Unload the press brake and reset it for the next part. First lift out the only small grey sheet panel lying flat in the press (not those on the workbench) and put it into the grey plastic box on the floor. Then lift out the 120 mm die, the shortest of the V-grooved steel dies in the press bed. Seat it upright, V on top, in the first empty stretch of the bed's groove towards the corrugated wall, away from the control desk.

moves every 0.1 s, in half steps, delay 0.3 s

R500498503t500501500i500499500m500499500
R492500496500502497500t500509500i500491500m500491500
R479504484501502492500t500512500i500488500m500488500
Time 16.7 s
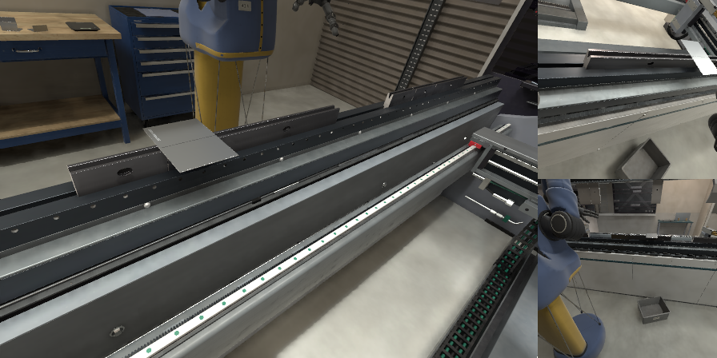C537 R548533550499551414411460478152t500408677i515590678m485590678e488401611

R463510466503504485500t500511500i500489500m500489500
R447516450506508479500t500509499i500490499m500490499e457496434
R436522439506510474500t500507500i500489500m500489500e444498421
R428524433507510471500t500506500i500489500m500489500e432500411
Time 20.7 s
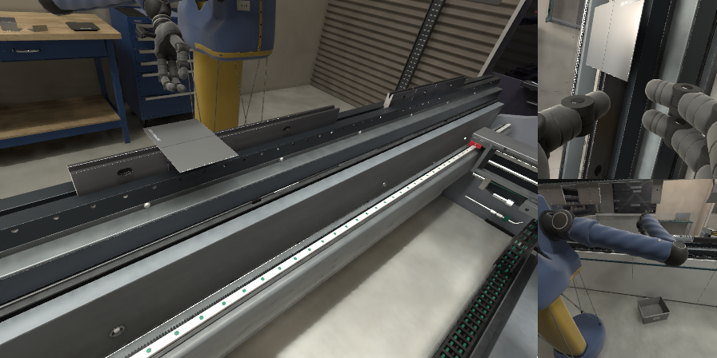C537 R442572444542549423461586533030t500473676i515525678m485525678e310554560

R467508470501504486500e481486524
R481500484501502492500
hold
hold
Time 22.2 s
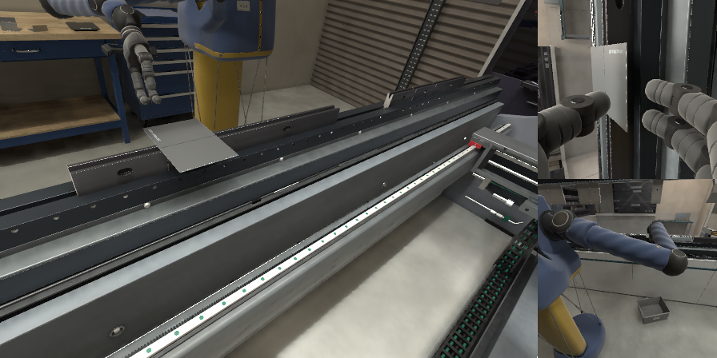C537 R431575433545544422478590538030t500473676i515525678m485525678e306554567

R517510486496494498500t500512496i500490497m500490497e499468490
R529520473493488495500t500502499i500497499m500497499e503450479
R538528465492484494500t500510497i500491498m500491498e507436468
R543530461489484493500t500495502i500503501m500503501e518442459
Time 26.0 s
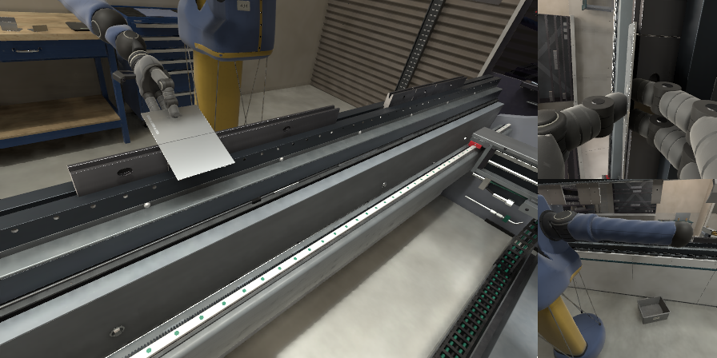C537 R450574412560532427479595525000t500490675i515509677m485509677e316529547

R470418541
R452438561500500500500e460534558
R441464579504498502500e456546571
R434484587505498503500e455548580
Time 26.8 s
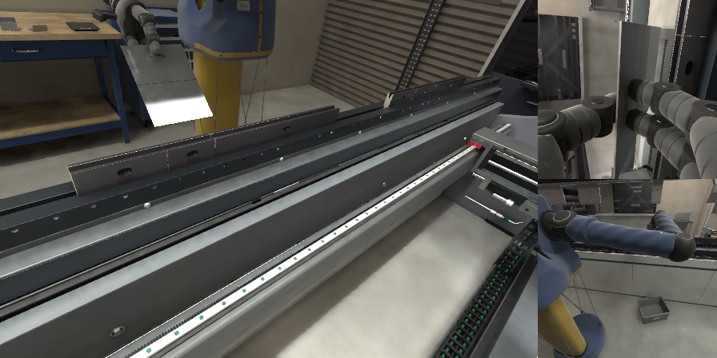C537 R434549432559534427479594526000t500490676i515508677m485508677e303541569

R434542571511512507500e474524574
R443564553515518508500e481514555
R453586534516524510500e487506537
R461598519515528508500e493494519
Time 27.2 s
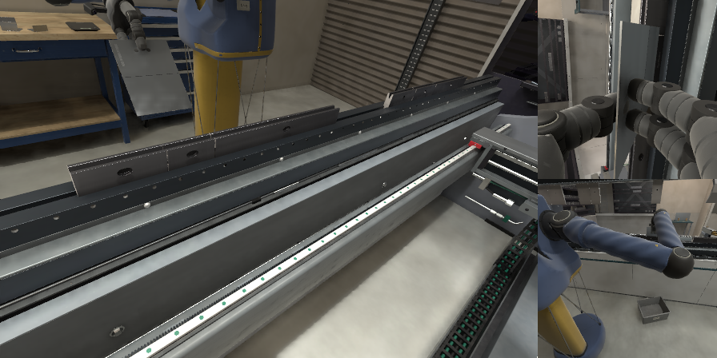C537 R419554449555541427475591533000t500490676i515508677m485508677e296548586

R465604511514528507500e496490508
R468604509514528507500e499494498
R468602506512528505500e502494493
R470602505511528504500e504494489
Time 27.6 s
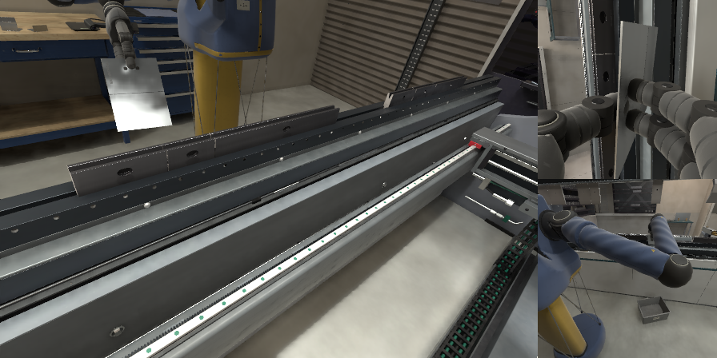C537 R409574455539552424477585547000t500490676i515508677m485508677e294547591

R470604505510528502500e504494486
R473602502507526502500e506492482
R472604500505524503500e508492478
R472604498504524502500e509494474
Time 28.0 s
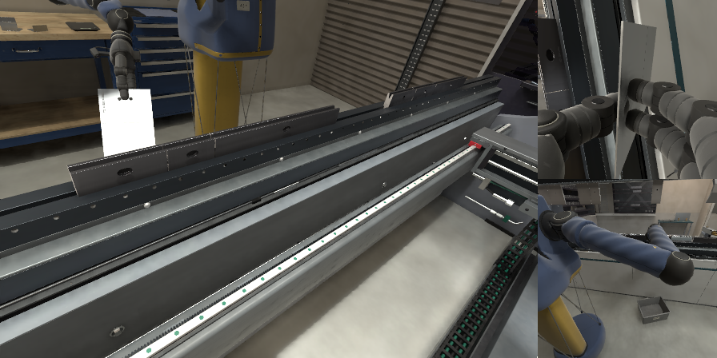C537 R402597455522560423486580558000t500490676i515508677m485508677e295546588

R473604496503522500500e513492468
R475604495503522500500e515488459
R475604495500522500500e520488452
R475604492500522500500e526488441
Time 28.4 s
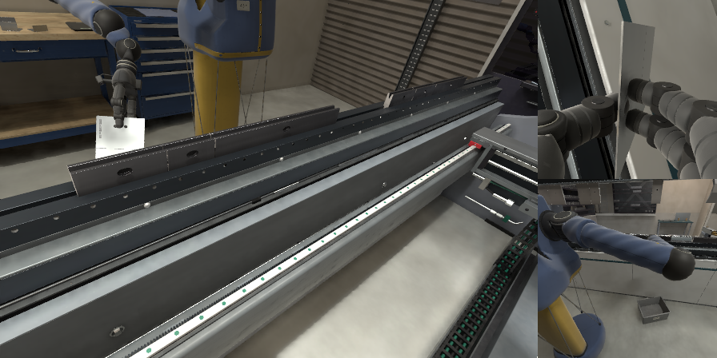C537 R395620454507564423496577563000t500490676i515508677m485508677e297544582

R475604492500520500500e537480427
R477604491498520501500e544474413
R478596492498518501500e557466403
R482580491498514501500e565460398
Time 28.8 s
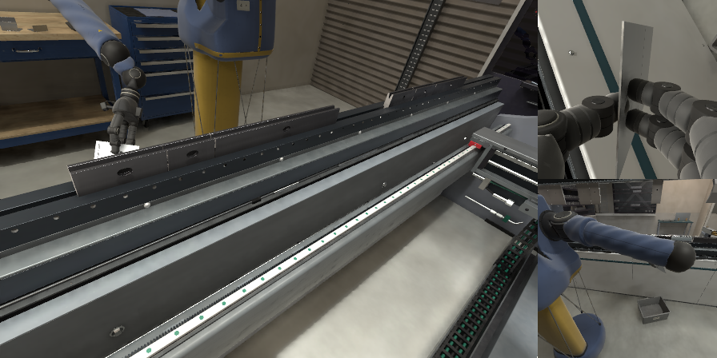C537 R390643452495565424506576564000t500490676i515508677m485508677e303540569

R484572493498512501500e573462397
R484576493497514500500
R482580491496516501500
R481586490497516503500
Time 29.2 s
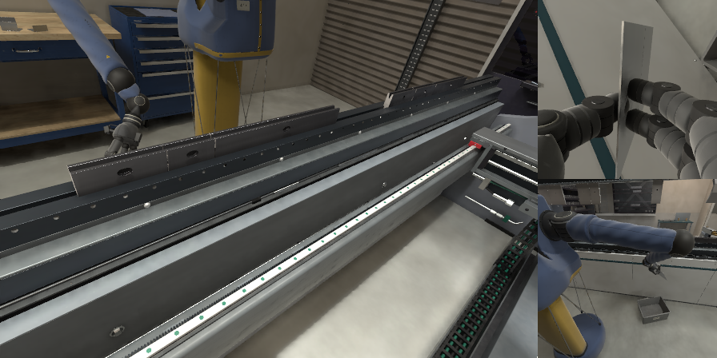C537 R385664449486564425513577563000t500490676i515508677m485508677e315533549

R480594488497516503500
R480596488497518503500
R480596488498518504500
R481592490500516503500
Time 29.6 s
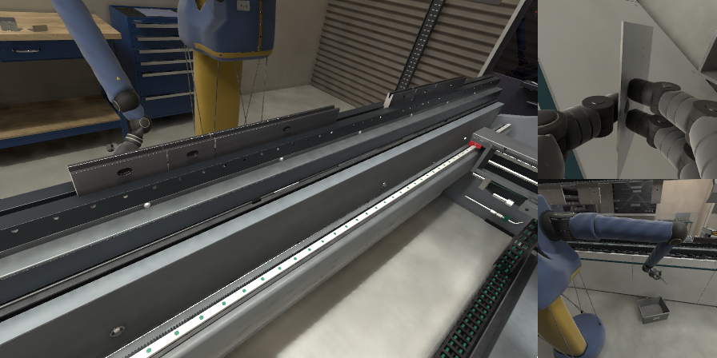C537 R381683446477563425520578559000t500490676i515508677m485508677e336533527

R479586491500516503500
R482578491498516501500
R488558495498512501500
R490538498500508503500e527552498
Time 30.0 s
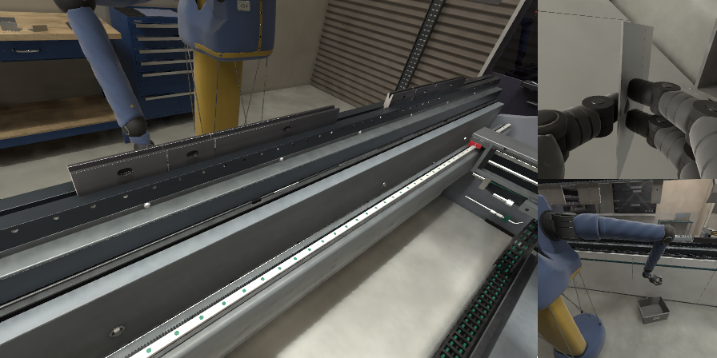C537 R376705443468561428526579556000t500490676i515508677m485508677e356546516

R494514500t500527484i500480490m500481491e508534504
hold
hold
hold
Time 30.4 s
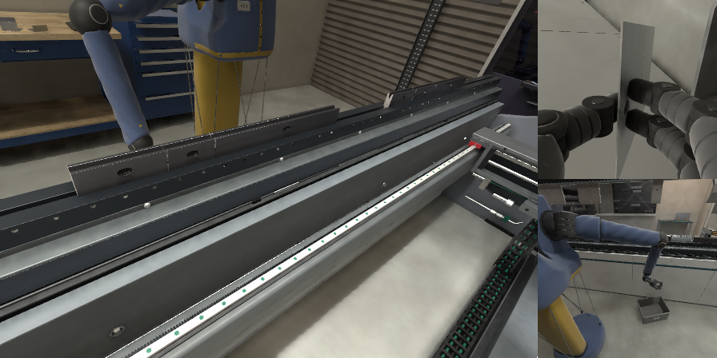C537 R374717442462561430529580553000t500490676i515508677m485508677e362556514

hold
R501494502497500500500
R501496502
R500504503498500501500e507518499
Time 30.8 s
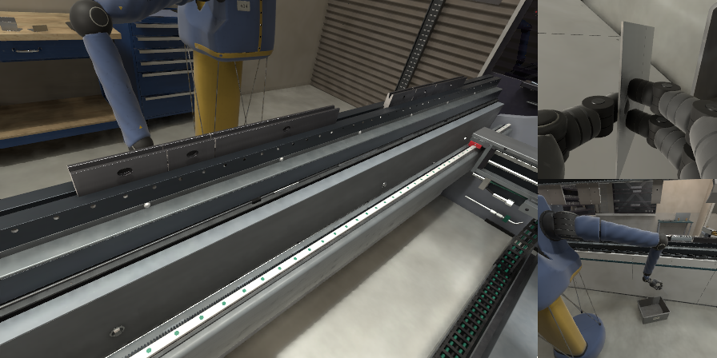C537 R374717442462561430529579553000t500490676i515508677m485508677e361555514

R500516503e506528498
R500528503e504540499
R501536502e507548499
R498544501e513552497
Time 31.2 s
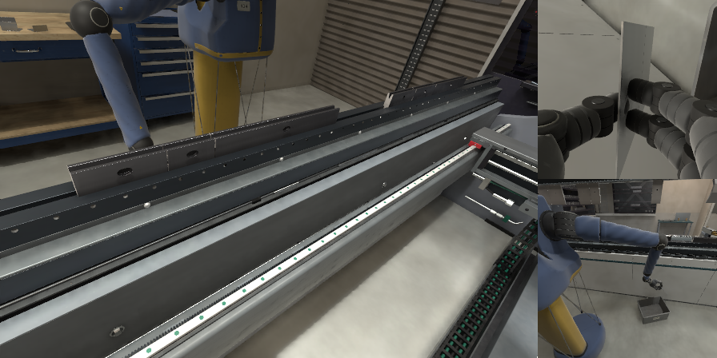C537 R374719442462560430529580553000t500490676i515508677m485508677e362558514

R501548502e513556497
R503542503e507554499
R500534503e504548499
R500538503e506550498
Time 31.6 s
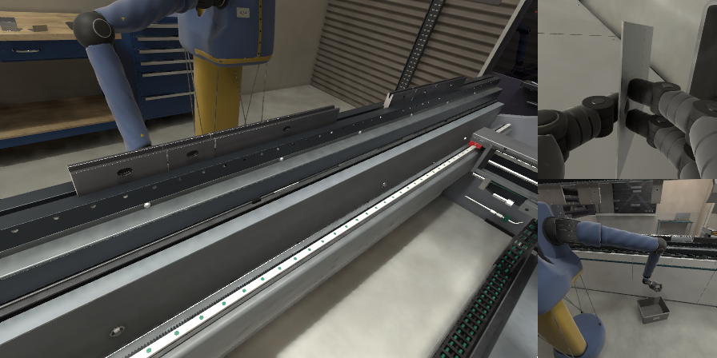C537 R374728441462560430529580553000t500490676i515508677m485508677e363568514

R500540503e507552499
R500538503e507548499
R500532503e506544498
R501534502e504546499
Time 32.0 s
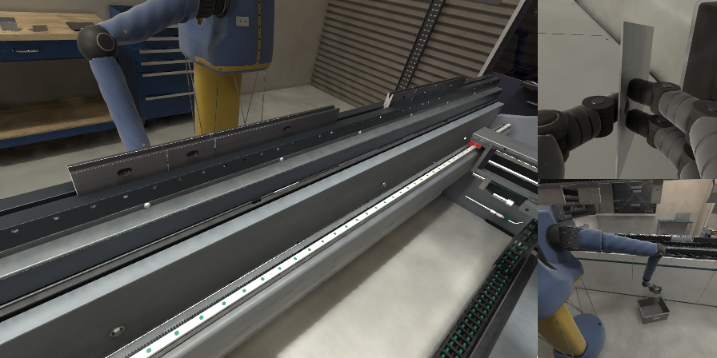C537 R374738442462560430529580553000t500490676i515508677m485508677e362577514

R501534502e503546500
R500534503e506546498
R501538502e509550498
R501538502e507550499
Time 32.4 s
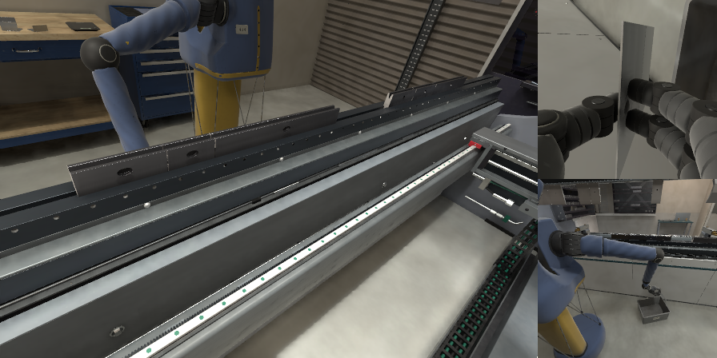C537 R374747442462560430529580553000t500490676i515508677m485508677e362586514

R500534503e506546498
R498534501e504546499
R500536500e504548499
R500536503e504548499
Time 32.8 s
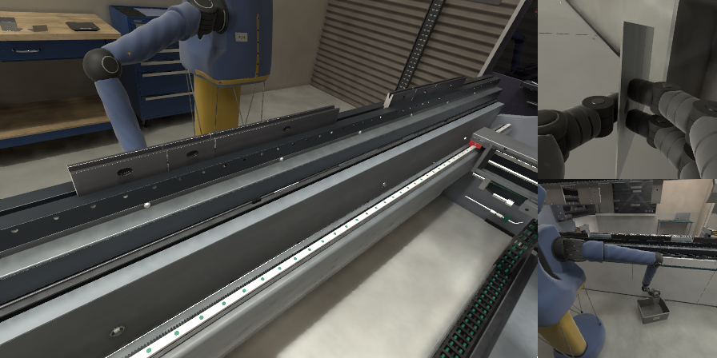C537 R374756442462560430529580553000t500490676i515508677m485508677e363595514

R501530502e502544499
R501522502e498536501
R501510502e502524499
hold
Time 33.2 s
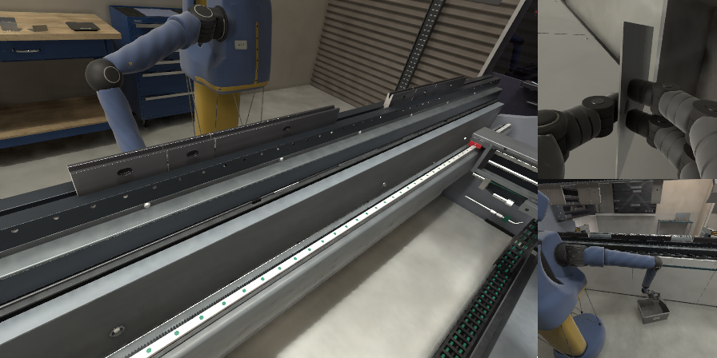C537 R374764442462560430529580553000t500490676i515508677m485508677e362603514

hold
hold
hold
hold
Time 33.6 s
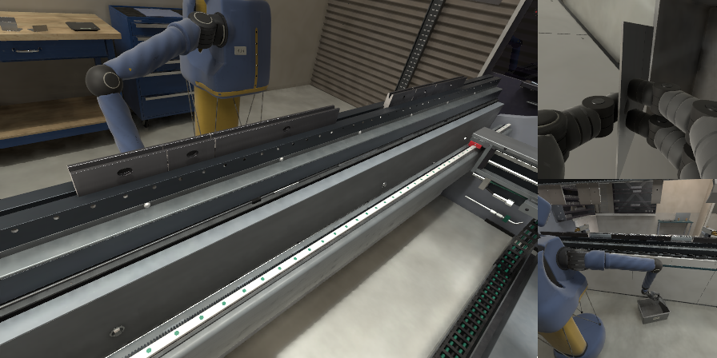C537 R374767442462560430529580553000t500490676i515508677m485508677e361605514

R500512500e508524504
R500530500e509544508
R500556503e517568511
R501574504e532578510
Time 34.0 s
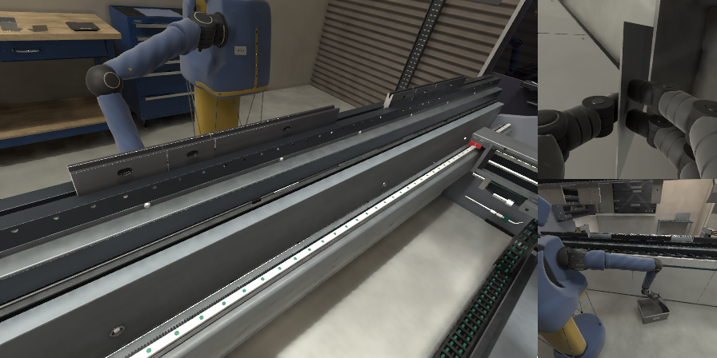C537 R374767442462560430529580553000t500490676i515508677m485508677e361607515

R500584503
R501590502
R501592502
R501592504
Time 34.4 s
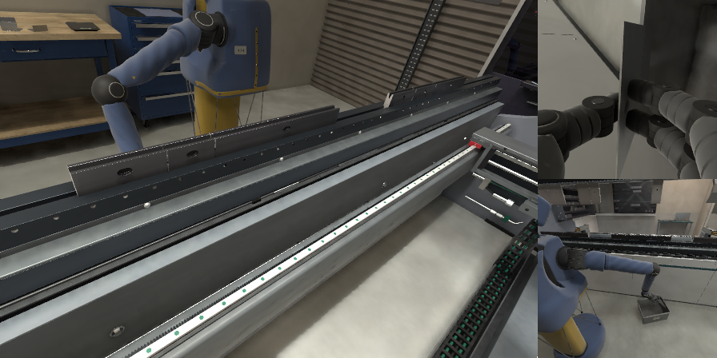C537 R374781442461560430529580553000t500490676i515508677m485508677e367621517

R501590504
R504586505e567594530
R506574510503500497500t500528483i500481491m500482492
R511560517507500496500
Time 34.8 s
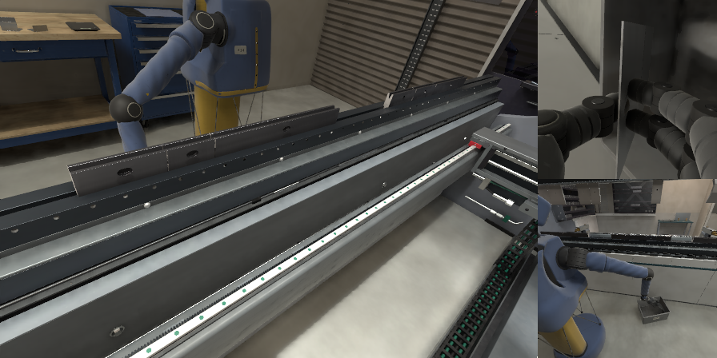C537 R374802442461560430529580553000t500490676i515508677m485508677e379640520

R511548522509500495500
R513540525510498494500
R512536524510500494500
R512532521510500494500
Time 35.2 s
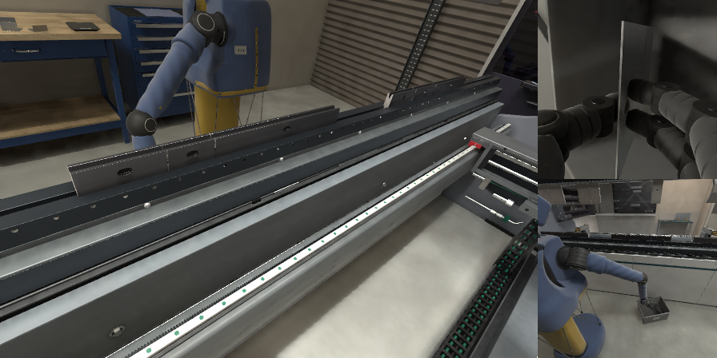C537 R375819444463564433531577556000t500491676i515508677m485509677e387652525

R512534521512500493500
R508534519513500494500
R510536518513500494500t500526485i500479490m500480491
R510534515510500494500
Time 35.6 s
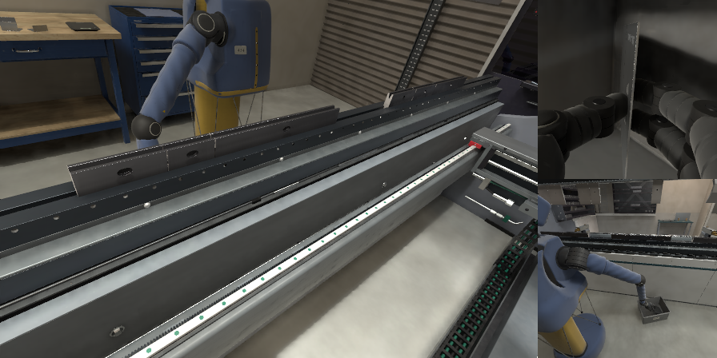C537 R378827449466570438534571562000t500492675i515509678m485509677e389656528

R506530513510500494500
R507524512509500495500
R504510507506500498500t500525485i500477488m500478489
R501500504e513508502
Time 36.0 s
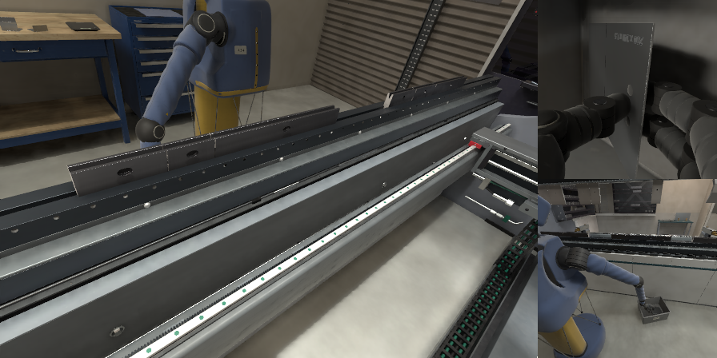C537 R380836453469577444537564567000t500492675i515510678m485510678e392662531

R498494501502500499500e510504499
R501496502503500497500
Rt500524486i500476487
hold
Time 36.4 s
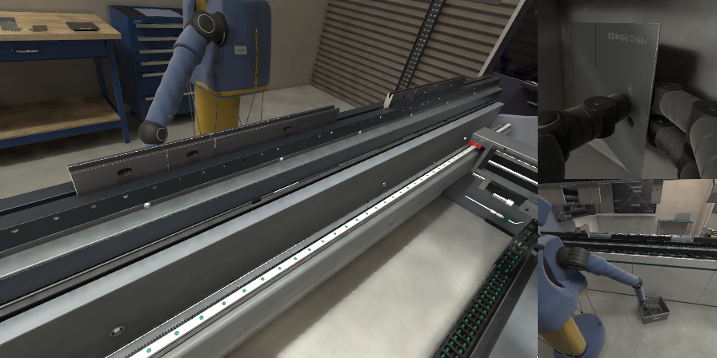C537 R380839454470579446538561569000t500492674i515511679m485510679e393663531

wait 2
R502494499
hold
R502494499
Rt500523487i500475487m500477488
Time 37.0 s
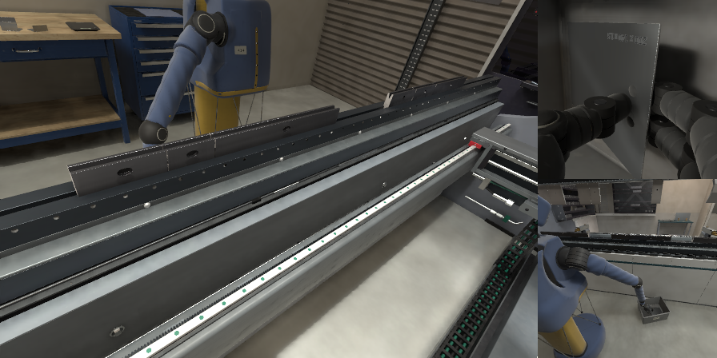C537 R380839454471580447539560570000t500492674i515511679m485511679e393663531

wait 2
R504498507507500496500t500512494i500487494m500488495
R507500515515500493500t500501500i500499500m500499500
R508502519518500490500t500499500i500501500m500501500
R510502521518500490500t500497500i500502499m500502499
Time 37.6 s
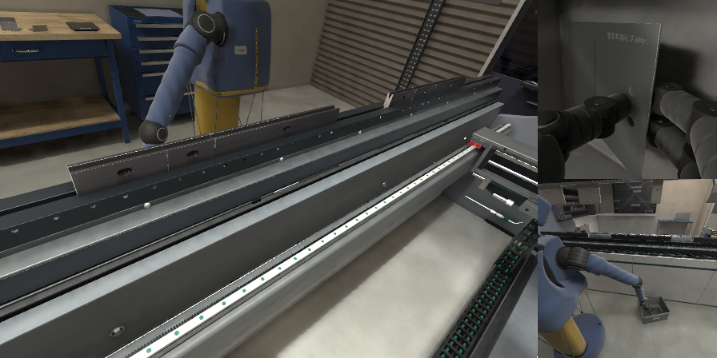C537 R381839454471580447539560570000t500492674i515511679m485510679e393662531

R511502522518500490500t500496500i500502499m500502499
R512502521518500490500t500491500i500507498m500507498
R510502518518500490500t500480501i500515498m500516498
R507500515516500491500t500469501i500523498m500523498
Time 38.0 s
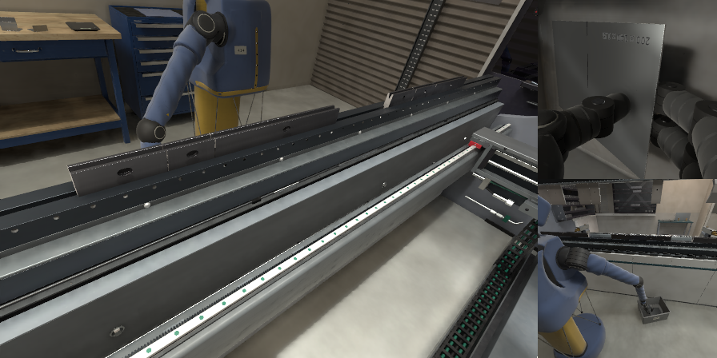C537 R383841458477587457542549576003t500489675i515515680m485515680e391659529

R503496510510500494500t500473501i500529497m500530497
Rt500485501i500525497m500526497
R500496500t500496500i500509500m500509500
Ri500497502m500497502
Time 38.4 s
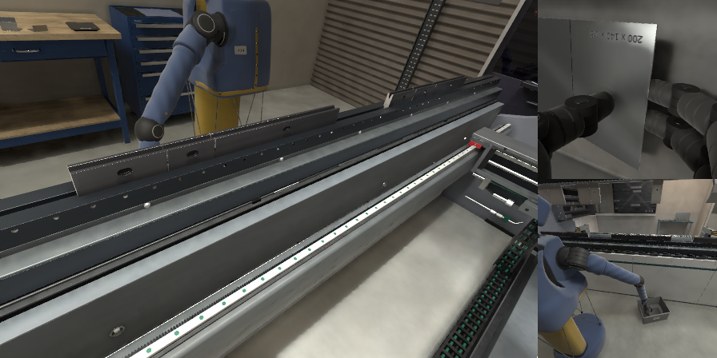C537 R385842461482593468545537581045t500465676i515533678m485532678e390658528

Rt500501500m500492502
Ri500494501m500494501
hold
R501490502e510504505
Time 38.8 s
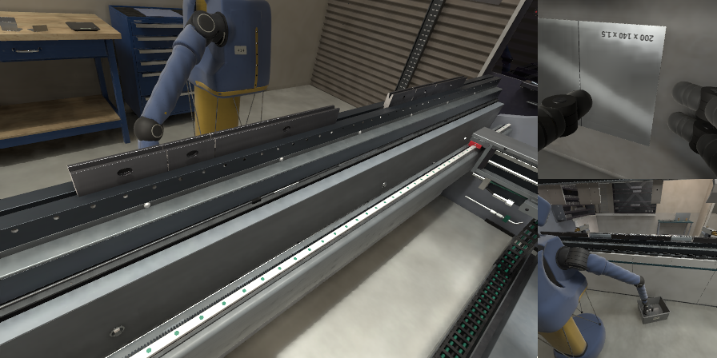C537 R385842462483593468545536582067t500457676i515546677m485546677e390658529

R501482502e510496505
R500472500e508488506
R500464500e509480508
R500456500e509472508
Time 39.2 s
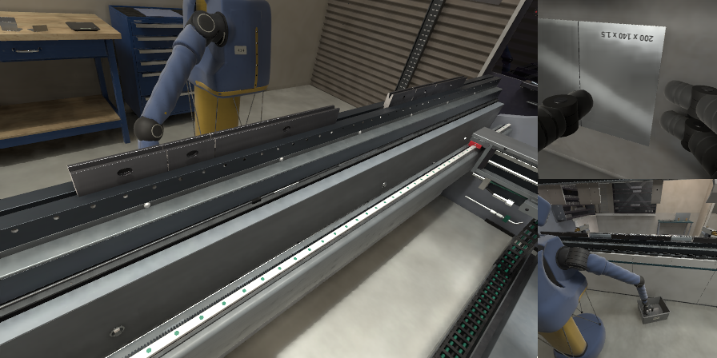C537 R385841462483593469545536582063t500457676i515542678m485542678e390657528

R500450500e507466505
R498444501e501458502
R500440500e499454498
R500444500e501458502
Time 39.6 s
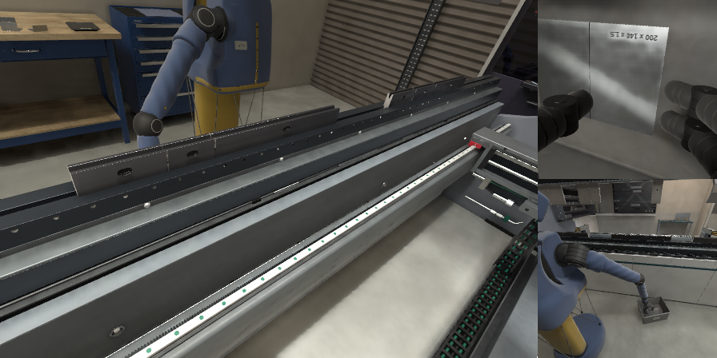C537 R385834462483593468545536582063t500457676i515542678m485542678e390648528

R501452502e507466505
R501454502e508470506
R501454502e508470506
R498452501e507468505
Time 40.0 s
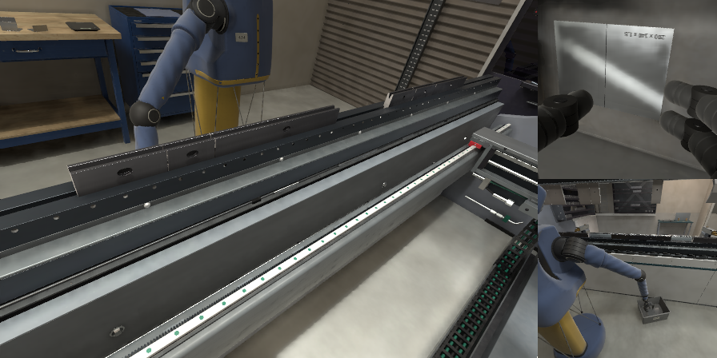C537 R385822462483593468545536582062t500457676i515542678m485542678e389637527

R500454500e508470506
R501454502e507468505
R501454502e507470505
R500456500e508472506
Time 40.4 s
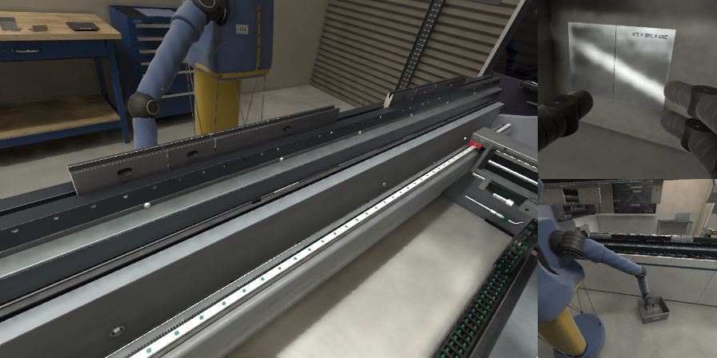C537 R385813462483593468545536582062t500457676i515542678m485542678e389628527

R498458501e509474508
R500458503e509472508
R501452502e507468505
R501454502e508470506
